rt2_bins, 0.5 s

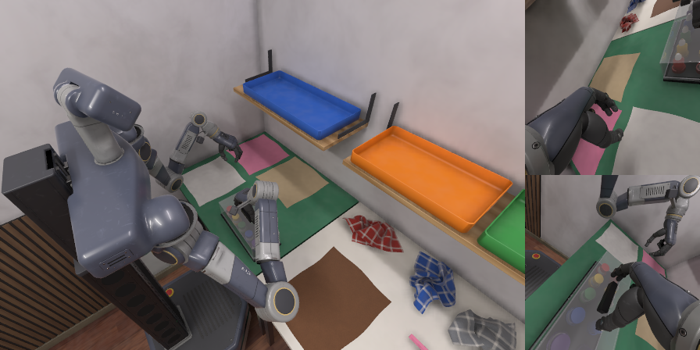R 344 -57 116, 0 2 -100, -4 100 2, 89, tips 15 -5 124, 24 99 125, 6 98 125, -10 40 64, -22 39 59. L 450 249 122, 0 0 -100, -76 65 0, 34, tips 15 -22 124, 24 -71 126, 6 -71 125, -10 -40 66, -22 -39 59. Base. Camera 80 -634 915, 37 62 -69, 82 -56 -6

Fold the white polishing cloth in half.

0 134 134 151 128 128 113 24 128 129 128 128 128 128 128 128 128 128 128 129 128 128 128 131 128 125 128 129 151 166 128 128 128 128 128 128 128 128 128 128 128 128 128 128 128 128 128 128
